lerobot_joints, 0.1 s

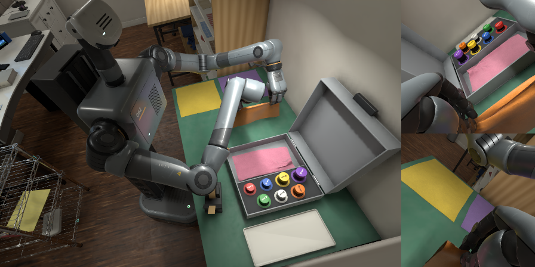R joints 62 15 -53 96 82 -78 -32, 433 182 905, 1 -1 -100, -40 92 -1, 0, tips 17 47 120, 25 59 125, 6 56 123, -14 43 56. L joints 29 46 -9 102 78 -88 -34, 581 246 908, 1 0 -100, -42 91 0, 0, tips 18 -47 121, 25 -60 125, 6 -51 122, -14 -43 56. Torso joints 591. Base. Camera 476 -449 1599, -22 55 -80, 97 19 -13
{"right_j1.pos": 62.2, "right_j2.pos": 14.6, "right_j3.pos": -53.4, "right_j4.pos": 95.8, "right_j5.pos": 82.3, "right_j6.pos": -78.0, "right_j7.pos": -31.7, "right_grip.pos": 0, "right_thumb_x.pos": 17.5, "right_thumb_y.pos": 46.7, "right_thumb_z.pos": 120.3, "right_index_x.pos": 24.5, "right_index_y.pos": 58.8, "right_index_z.pos": 125.0, "right_middle_x.pos": 5.6, "right_middle_y.pos": 55.6, "right_middle_z.pos": 123.4, "right_ring_x.pos": -13.5, "right_ring_y.pos": 42.5, "right_ring_z.pos": 56.3, "left_j1.pos": 28.8, "left_j2.pos": 46.5, "left_j3.pos": -8.8, "left_j4.pos": 102.2, "left_j5.pos": 77.8, "left_j6.pos": -87.7, "left_j7.pos": -34.3, "left_grip.pos": 0, "left_thumb_x.pos": 18.3, "left_thumb_y.pos": -46.9, "left_thumb_z.pos": 120.6, "left_index_x.pos": 24.7, "left_index_y.pos": -60.4, "left_index_z.pos": 125.3, "left_middle_x.pos": 5.6, "left_middle_y.pos": -50.9, "left_middle_z.pos": 121.6, "left_ring_x.pos": -13.5, "left_ring_y.pos": -42.6, "left_ring_z.pos": 56.0, "t1.pos": 590.5, "forward.pos": 0.0, "left.pos": 0.0, "turn_left.pos": 0.0}

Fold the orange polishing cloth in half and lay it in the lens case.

{"right_j1.pos": 60.2, "right_j2.pos": 17.6, "right_j3.pos": -52.9, "right_j4.pos": 100.8, "right_j5.pos": 82.5, "right_j6.pos": -78.8, "right_j7.pos": -30.4, "right_grip.pos": 0, "right_thumb_x.pos": 21.4, "right_thumb_y.pos": 68.7, "right_thumb_z.pos": 108.4, "right_index_x.pos": 22.6, "right_index_y.pos": 39.9, "right_index_z.pos": 117.0, "right_middle_x.pos": 5.6, "right_middle_y.pos": 42.6, "right_middle_z.pos": 116.3, "right_ring_x.pos": -13.4, "right_ring_y.pos": 42.1, "right_ring_z.pos": 56.3, "left_j1.pos": 27.7, "left_j2.pos": 46.0, "left_j3.pos": -9.4, "left_j4.pos": 105.7, "left_j5.pos": 77.0, "left_j6.pos": -87.4, "left_j7.pos": -31.4, "left_grip.pos": 0, "left_thumb_x.pos": 21.4, "left_thumb_y.pos": -70.6, "left_thumb_z.pos": 107.6, "left_index_x.pos": 22.7, "left_index_y.pos": -41.2, "left_index_z.pos": 117.8, "left_middle_x.pos": 5.6, "left_middle_y.pos": -43.5, "left_middle_z.pos": 117.6, "left_ring_x.pos": -13.4, "left_ring_y.pos": -42.6, "left_ring_z.pos": 55.9, "t1.pos": 590.5, "forward.pos": 0.0, "left.pos": 0.0, "turn_left.pos": 0.0}
